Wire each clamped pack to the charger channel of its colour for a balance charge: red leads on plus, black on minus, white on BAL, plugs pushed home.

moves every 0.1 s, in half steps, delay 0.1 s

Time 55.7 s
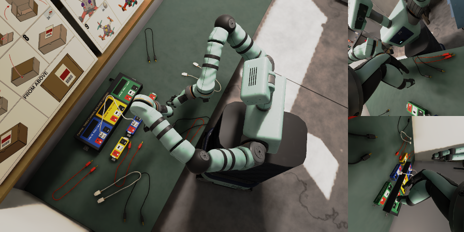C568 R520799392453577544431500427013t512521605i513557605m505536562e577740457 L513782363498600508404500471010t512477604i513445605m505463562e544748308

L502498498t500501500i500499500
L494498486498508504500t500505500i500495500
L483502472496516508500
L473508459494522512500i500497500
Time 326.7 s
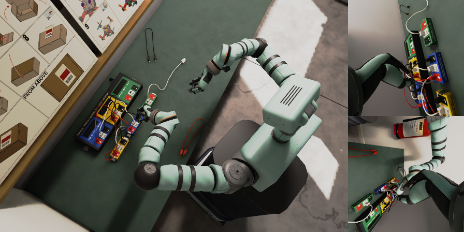C568 R540762392437576515477500403009t512524605i513555605m505536562e621763446 L485799369439577481529500404008t513476605i513446605m505463562e499731291

hold
hold
R502498498
R502496498
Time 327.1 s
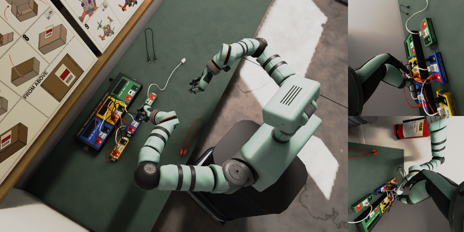C568 R540762392437576515477500403009t512524605i513555605m505536562e621763446 L485799369439577481529500404008t513476605i513446605m505463562e499731291

L502494498
Re492504504 Le498508498
R502496500e488506506 Le498514496
R502496500e486508508 L502496500e496518496
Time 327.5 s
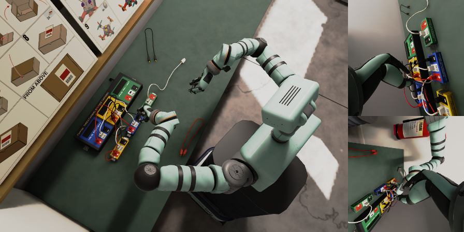C568 R540762392437577515477500403009t512524605i513555605m505536562e619763447 L485800368439577481529500404008t513476605i513446605m505463562e498733290

Re484506508 Le498516494
Re482510510 Le496522494
Re482508510 Le496524494
Re482508510 Le496526494
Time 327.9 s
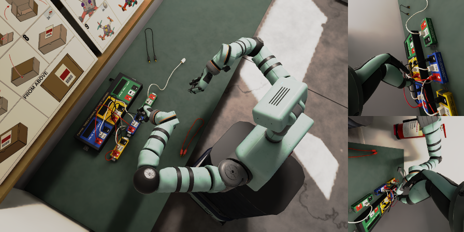C568 R540762392437577515477500403009t512524605i513555605m505536562e616765449 L485799369439577481529500404008t513476605i513446605m505463562e498737288

Re482510508 Le496526494
Re482512508 Le496526496
Re486510506 Le496524498
R504498500e488510506 L502498500e496522500
